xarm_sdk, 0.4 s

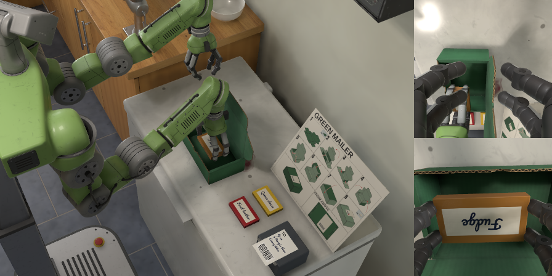R 552 -89 98, 0 -1 -100, 3 100 -1, 94, tips 19 -56 147, 18 54 147, -18 54 146, -18 -56 146. L 623 103 231, -1 -21 -98, 100 -4 0, 37, tips 19 27 147, 18 -26 147, -18 -26 146, -18 26 146. Base. Camera -55 -1093 1623, 31 53 -79, 88 -48 2
right.set_servo_cartesian([552.1, -88.9, 98.0, -179.6, 0.0, 178.1])
right.set_gripper_position(636)
right.move_thumb(18.8, -56.3, 147.4)
right.move_index(18.4, 54.0, 146.5)
right.move_middle(-18.4, 54.3, 146.5)
right.move_ring(-18.4, -55.8, 146.1)
left.set_servo_cartesian([622.7, 103.3, 230.7, 180.0, 11.9, 87.8])
left.set_gripper_position(250)
left.move_thumb(18.5, 26.6, 146.8)
left.move_index(18.4, -26.5, 146.8)
left.move_middle(-18.4, -26.3, 146.5)
left.move_ring(-18.4, 26.1, 146.3)
base.move(0.0, 0.0, 0.0)

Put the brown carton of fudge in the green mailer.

right.set_servo_cartesian([559.8, -65.9, 41.5, -180.0, 0.4, 178.1])
right.set_gripper_position(535)
right.move_thumb(18.8, -41.8, 148.1)
right.move_index(18.4, 26.9, 145.4)
right.move_middle(-18.4, 27.3, 145.4)
right.move_ring(-18.4, -24.3, 145.1)
left.set_servo_cartesian([622.6, 103.6, 230.7, 180.0, 11.9, 87.8])
left.set_gripper_position(252)
left.move_thumb(18.5, 26.5, 146.0)
left.move_index(18.4, -27.2, 147.4)
left.move_middle(-18.4, -26.6, 146.9)
left.move_ring(-18.4, 25.9, 146.4)
base.move(0.1, 0.0, 0.0)
